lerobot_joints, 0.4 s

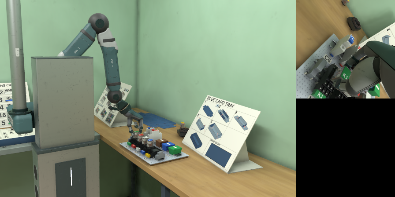R joints 105 32 142 -32 -17, -38 -390 75, -18 0 -98, -3 -100 0, 12, tips 17 28 124, 16 65 125, 7 45 63. Torso joints 679. Base. Camera -1361 367 556, 83 -52 -19, -53 -85 2
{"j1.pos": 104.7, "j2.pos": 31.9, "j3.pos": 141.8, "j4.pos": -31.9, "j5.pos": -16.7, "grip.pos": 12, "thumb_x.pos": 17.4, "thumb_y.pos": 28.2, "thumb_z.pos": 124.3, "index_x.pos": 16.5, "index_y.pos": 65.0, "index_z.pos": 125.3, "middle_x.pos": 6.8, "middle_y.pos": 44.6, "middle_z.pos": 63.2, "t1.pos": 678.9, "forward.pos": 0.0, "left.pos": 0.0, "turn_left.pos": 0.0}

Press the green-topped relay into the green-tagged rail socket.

{"j1.pos": 104.8, "j2.pos": 32.0, "j3.pos": 141.8, "j4.pos": -31.9, "j5.pos": -16.7, "grip.pos": 0, "thumb_x.pos": 18.5, "thumb_y.pos": 48.5, "thumb_z.pos": 117.8, "index_x.pos": 18.2, "index_y.pos": 45.1, "index_z.pos": 118.1, "middle_x.pos": 6.8, "middle_y.pos": 44.6, "middle_z.pos": 63.1, "t1.pos": 678.7, "forward.pos": 0.0, "left.pos": 0.0, "turn_left.pos": 0.0}
